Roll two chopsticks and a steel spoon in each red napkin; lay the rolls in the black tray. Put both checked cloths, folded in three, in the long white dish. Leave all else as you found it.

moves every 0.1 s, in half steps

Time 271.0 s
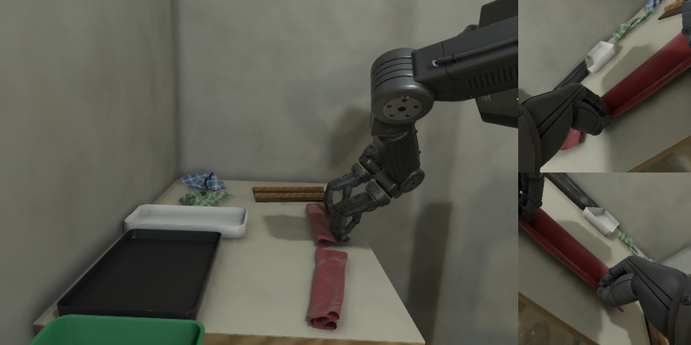C514 R555588504485599496401486502000t514540601i518549605m503545603r490543602l476544592e627502547 L552588461486599504599514499000t513461601i517451605m503453604r490457602l477455592e558500405

hold
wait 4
R504498499500498498500t500506498i499491497m500499500r500502500l500502500 L504498497500500498500t501494498i500508497m500501500r500498500l500498500
R506498499500498496500t499494501i500499499m500505501r500507500l500506500 L506500497500500496500t500506501i500501499m500496501r500493500l499493500e499506494
R508498497501500494500t499489503i500501500m500505502 L508500497501500494500t499511503i500498500m500495501r500493500l500494500e497510490
R508498497501500494500t499482503i500508500m500511502r500508499l500509500 L508500497499500494500t499517503i500492500m500490501r500492500l500492500e497512488
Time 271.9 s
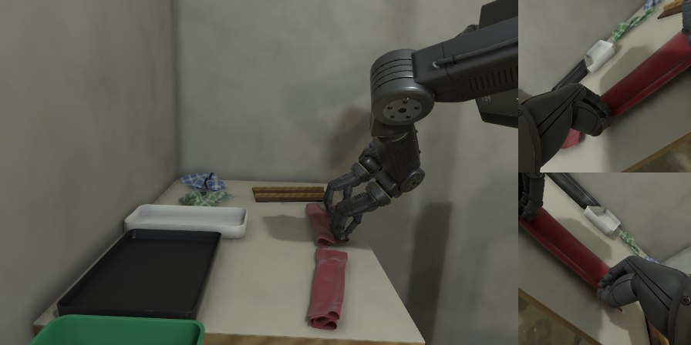C514 R556588504488599496401488502001t513535602i518548605m503549604r490548602l476549592e627501547 L552588460488599504599513499002t513465602i518452604m503450604r490451602l476450592e557501404

R508500497501500494500t499489502i500504500m500504501r500504500l500505500 L508498497499500494500t499511503i500495501m500496501e497510488
R508500499t500491501i500507500m500506500r500508500l500508500 L510498499501500494500t500509501i500494501m500495501r500493500l501493500e499508492
R508498499501500494500t500496500 L510498499501500494500t500504500i500497500e499508492
R508498499 Lm500498500e499508492
R506498497500500496500i500501500 L506498497500500496500
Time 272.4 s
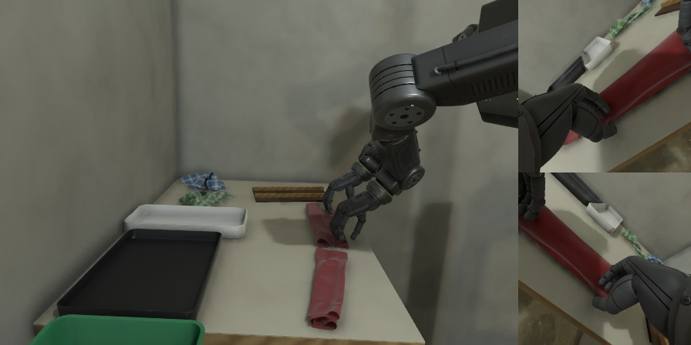C514 R557588504492600497400492502023t513522604i518557605m503557605r490557602l476558592e626500548 L554588461492600503600508499023t513478604i518444605m503443606r490443602l477442592e557503402

hold
hold
R502498498
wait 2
R502500498500500498500 L500500498500502500500
L500502498500502498500e501510494
